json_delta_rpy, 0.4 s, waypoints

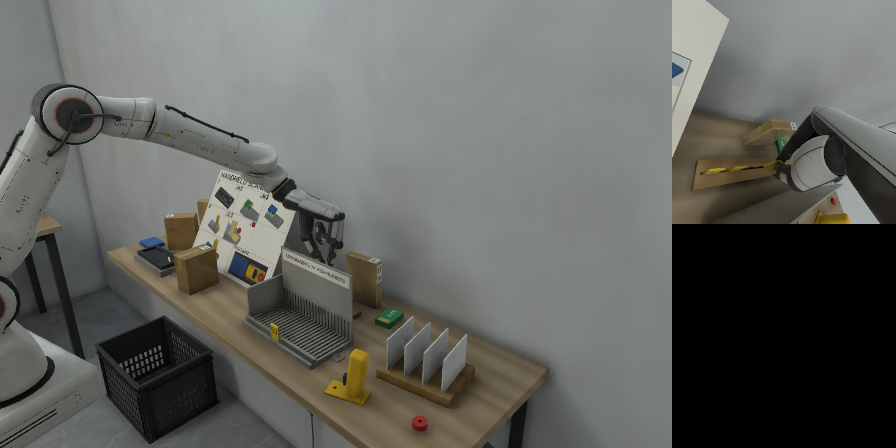R 685 -311 138, -14 -19 -97, 63 -78 6, 0, tips 21 55 176, 23 75 178, 9 65 89, -15 61 79, -31 59 72. Base. Camera -225 -934 643, 79 51 -35, 54 -84 -3

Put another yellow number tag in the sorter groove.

{"arm": {"position": {"x": -16.4, "y": 13.1, "z": 59.2}, "rotation": {"roll": 0.0, "pitch": 0.9, "yaw": -25.9}, "thumb": {"thumb_x": 1.0, "thumb_y": 11.8, "thumb_z": -3.9}, "index": {"index_x": 2.0, "index_y": -12.4, "index_z": -4.3}, "middle": {"middle_x": 0.0, "middle_y": -0.4, "middle_z": 0.2}, "ring": {"ring_x": 0.0, "ring_y": -0.2, "ring_z": 0.0}, "little": {"little_x": 0.9, "little_y": -0.4, "little_z": 0.4}}}
